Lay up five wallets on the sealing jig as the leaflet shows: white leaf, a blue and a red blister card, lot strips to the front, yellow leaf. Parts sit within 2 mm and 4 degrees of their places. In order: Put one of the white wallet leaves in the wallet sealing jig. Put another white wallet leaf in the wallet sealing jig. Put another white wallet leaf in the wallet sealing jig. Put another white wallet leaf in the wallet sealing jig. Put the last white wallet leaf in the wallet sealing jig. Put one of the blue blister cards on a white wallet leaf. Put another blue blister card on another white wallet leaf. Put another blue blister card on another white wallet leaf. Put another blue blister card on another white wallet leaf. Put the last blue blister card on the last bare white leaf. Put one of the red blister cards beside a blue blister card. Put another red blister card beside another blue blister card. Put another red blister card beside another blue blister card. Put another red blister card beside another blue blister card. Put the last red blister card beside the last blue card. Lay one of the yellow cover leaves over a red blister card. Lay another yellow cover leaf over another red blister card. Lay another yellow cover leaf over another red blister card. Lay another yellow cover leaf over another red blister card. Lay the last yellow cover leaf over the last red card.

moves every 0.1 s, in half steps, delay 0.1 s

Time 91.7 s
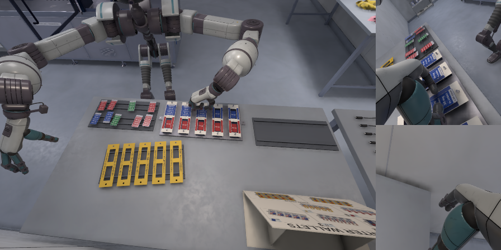C555 R349646321500600500457500410119t521486652i530630654m506630655e297620438 L510675399510599497599490491011t524464633i526420635m509446590e580624492

R500500500 Lt500501500
Lt500504500i499496500
Lt500508501i499493500
hold
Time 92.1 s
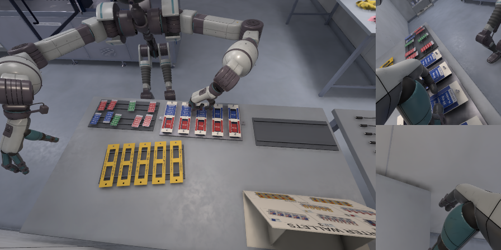C555 R349647321500600500457500410119t521486652i530630654m506630655e297620438 L510675398510599498599490492015t524466633i526417635m509446593e580625492

Lt500504500
Lt500501499
hold
L500510500502500501500
L501526498502500504500
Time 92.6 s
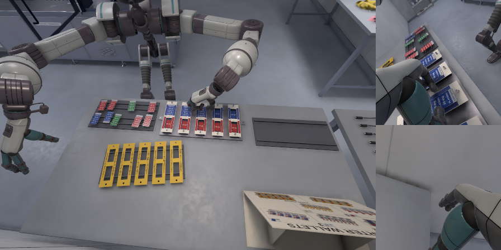C555 R349647321500600500457500410119t521486652i530630654m506630655e297620438 L510675398510599498599490492022t524472633i525413635m509446593e580624492

L501530498502500504500t500496500i500503500
L501518498t500495500i500505500
hold
Lt500502500i500504501
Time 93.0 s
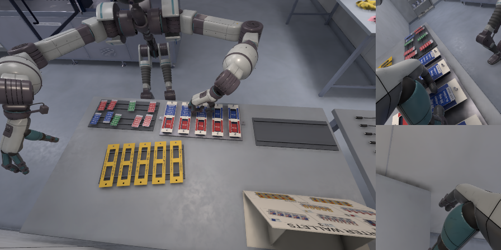C555 R349647321500600500457500410119t521486652i530630654m506630655e297620438 L510679398508600499599492491018t524469633i526416634m509446593e580626492

Lt500500499i500499500m500500499
Lt500498499i500500499m500501496
Lt500496499i500501499
Li500502500m500500496
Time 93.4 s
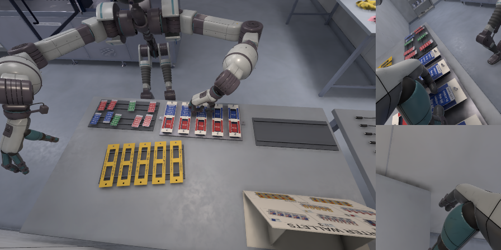C555 R349647321500600500457500410119t521486652i530630654m506630655e297620438 L510679398508600499599492491016t524469633i526417634m509446590e580626492

L500500500m500500496
L500498500m500500496
L500498500m500500496
L500496500m500500496
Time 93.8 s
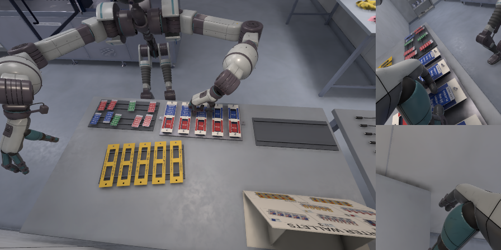C555 R349647321500600500457500410119t521486652i530630654m506630655e297620438 L510679398508600499599492491016t524468633i526417635m509446585e580626492

L500492500
L500488500m500499498
L500486500t500497499i500504499m500498498
L500484500
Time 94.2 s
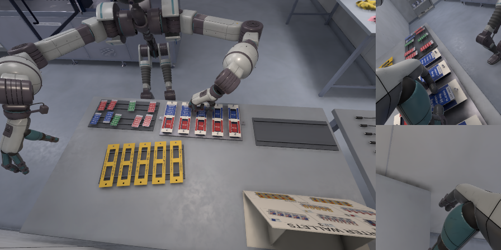C555 R349647321500600500457500410119t521486652i530630654m506630655e297620438 L510677398508600499599492491016t524467633i526417635m509446582e580626492

L500488500
hold
hold
L500494500
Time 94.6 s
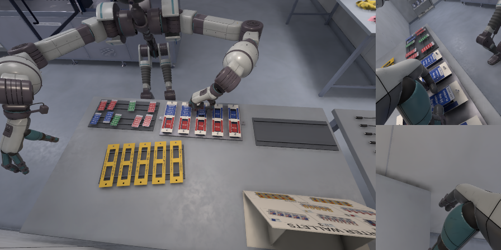C555 R349647321500600500457500410119t521486652i530630654m506630655e297620438 L510675398508600498599492491016t524467633i526417635m509444580e580626492

L500474500500500503500
L501458498499500507500e502488504
L501488498501498511500e504496508
R500500500 L502532501501498511500
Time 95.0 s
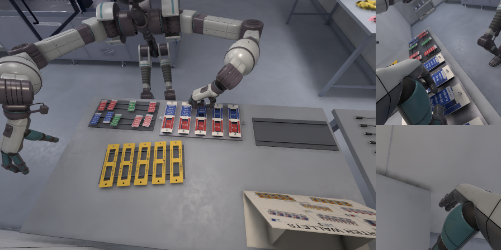C555 R349647321500600500457500410119t521486652i530630654m506630655e297620438 L510670398505600498600495492016t524467633i526417635m509444580e580624493

L502542501501498508500
hold
hold
hold
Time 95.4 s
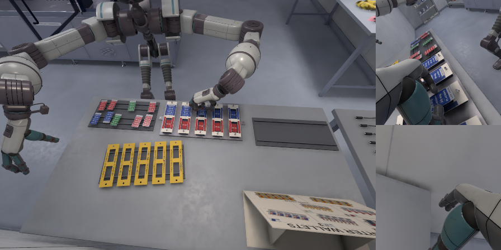C555 R349647321500600500457500410119t521486652i530630654m506630655e297620438 L510676398500600499600500493016t524467633i526417635m509444580e581627494

hold
L500508500502502504500
L500512497504504508500
L500514497
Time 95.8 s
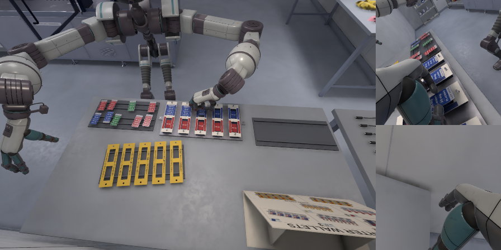C555 R349647321500600500457500410119t521486652i530630654m506630655e297620439 L510676398498600499600502492016t524467633i526417635m509444580e580627494

L500512497
L499510502
L499506502t500498500
Lt500499500i500501500
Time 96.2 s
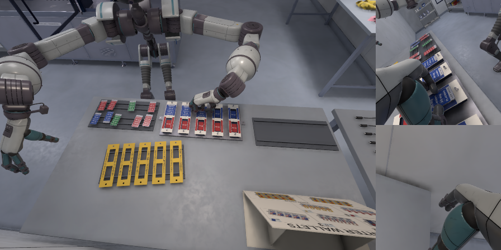C555 R349647321500600500457500410119t521486652i530630654m506630655e297620438 L510679398496600500600504491016t524467633i526417635m509444580e580628493

Lt500501500i500499500
hold
Lt500501500i500498500
Lt500504500i499496500m500501505
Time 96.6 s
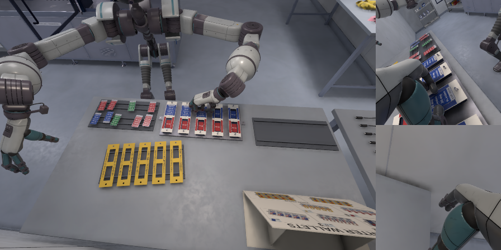C555 R349647321500600500457500410119t521486652i530630654m506630655e297620438 L510679398496600500600504491018t524468633i526416635m509444580e580628493

Lt500503500m500501509
Lm500501509
Li500499500m500500506
Lm500500504
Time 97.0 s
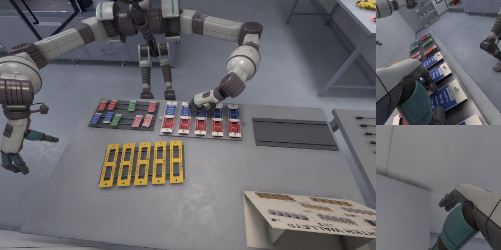C555 R349647321500600500457500410119t521486652i530630654m506630655e297620438 L510679398496600500600504491022t524471633i525413635m509446590e580628493

hold
hold
L496476499t500498499i500502499
L483454499t501496499i501504499m500500497
L446444496t500499500i500501500m499500500e486478473
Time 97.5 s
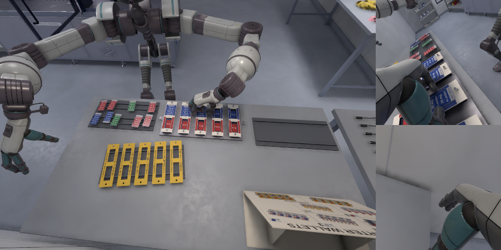C555 R349647321500600500457500410119t521486652i530630654m506630655e297620439 L510678398496600500600504491022t524471633i525413635m509446593e580628493

L405456495m500500501e478478458
L373474492e468484442
L365490493501502498500e464490438
L363500492e457490433
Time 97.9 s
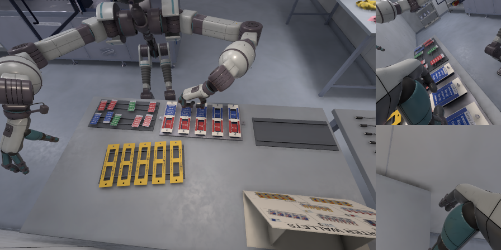C555 R349647321500600500457500410119t521486652i530630654m506630655e297620438 L493668397497600500600503491020t524470633i525414635m509446593e576624486

L363500492e453490432
L362500493e449492430
L360498492497500500500e441492427
L360500492e436488427
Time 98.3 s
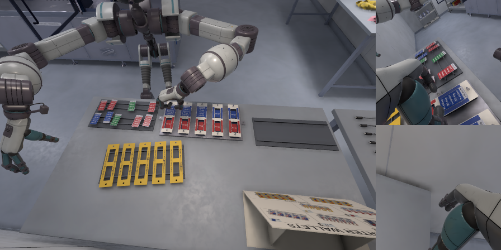C555 R349647321500600500457500410119t521486652i530630654m506630655e297620438 L466668396498600501599502490020t524470633i525414635m509446593e567622472

L359500493497502500500e430486428
L360500495e423486427
L362502493e416492426
L362502490500500500500e409488428
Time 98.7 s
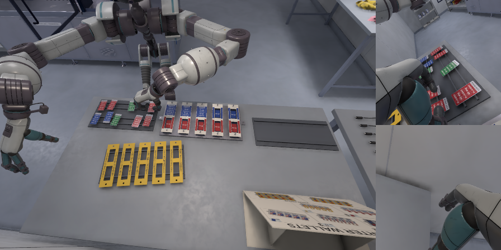C555 R349647321500600500457500410119t521486652i530630654m506630655e297619439 L438668395499600500599501489020t524470633i525414635m509446593e552619456

L360500492e403488431
L360498492e400490436
L362498493497502500500e397492442
L360498492e389486445
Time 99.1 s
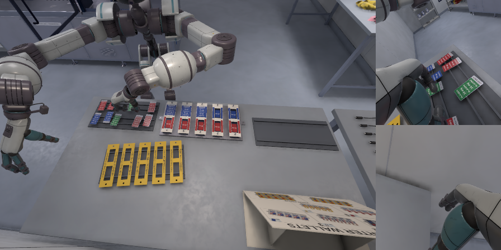C555 R349647321500600500457500410119t521486652i530630654m506630655e297620438 L411668393500600501599500489020t524470633i525414635m509446593e533617442

L360502492e387488451
L363502492e383492456
L370504492e385494463
L393510493
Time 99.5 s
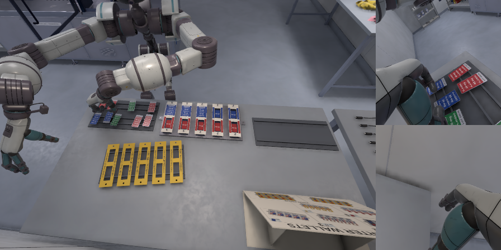C555 R349647321500600500457500410119t521486652i530630654m506630655e297620438 L383668392501600501599500488020t524470633i525414635m509446593e510614432

L421516494
L459514496
hold
hold
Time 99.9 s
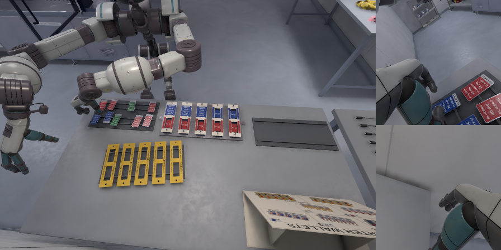C555 R349647321500600500457500410119t521486652i530630654m506630655e297620438 L366671391501600501599500488020t524470633i525414635m509446593e495615428

hold
hold
L498526499t500502500i500498500
L498550499e495522496
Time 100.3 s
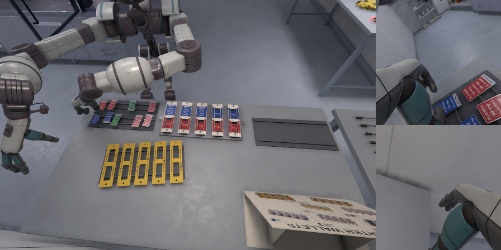C555 R349647321500600500457500410119t521486652i530630654m506630655e297620438 L366671391500600500599500488020t524470633i525414635m509446593e495616428

L500562500501500498500t500501500e497526497
L501550498e497522497
L502532501e503516500
hold
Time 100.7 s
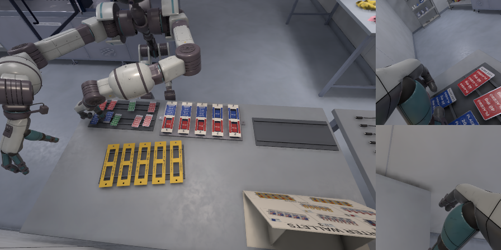C555 R349647321500600500457500410119t521486652i530630654m506630655e297620438 L366681391501600501599500488022t524471633i525412635m509446593e494620428

L500500500
Lt500498500i500502500
Lt500495500i500505500
hold
